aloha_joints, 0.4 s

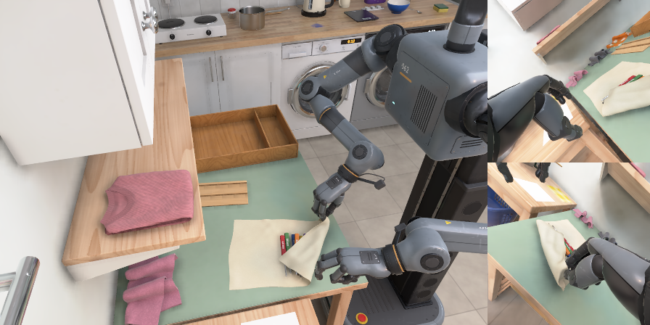R joints 44 33 -97 124 -5 -86 98, 352 57 884, 7 2 -100, 97 23 8, 0, tips 17 48 120, 24 57 125, 6 51 122, -14 43 57. L joints -40 41 -5 136 17 -26 16, 421 294 942, 40 -10 -91, -89 21 -41, 60, tips 17 -8 123, 27 -84 125, 6 -84 125, -13 -41 67. Torso joints 736. Base. Camera 681 720 1699, -9 -76 -64, -99 16 -5
[-0.693, 0.724, -0.083, 2.378, 0.303, -0.457, 0.283, 0.62, 0.017, -0.008, 0.123, 0.027, -0.084, 0.125, 0.006, -0.084, 0.125, -0.013, -0.041, 0.067, 0.762, 0.576, -1.701, 2.158, -0.083, -1.505, 1.715, 0.00, 0.017, 0.048, 0.120, 0.024, 0.057, 0.125, 0.006, 0.051, 0.122, -0.014, 0.043, 0.057, 0.736, 0.000, 0.000, 0.000]

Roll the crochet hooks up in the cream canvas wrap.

[-0.693, 0.724, -0.083, 2.378, 0.303, -0.457, 0.283, 0.62, 0.017, -0.008, 0.123, 0.027, -0.084, 0.125, 0.006, -0.085, 0.125, -0.013, -0.041, 0.067, 0.752, 0.583, -1.746, 2.154, -0.152, -1.476, 1.718, 0.00, 0.020, 0.063, 0.113, 0.023, 0.044, 0.120, 0.006, 0.046, 0.119, -0.013, 0.043, 0.057, 0.736, 0.000, 0.000, 0.000]
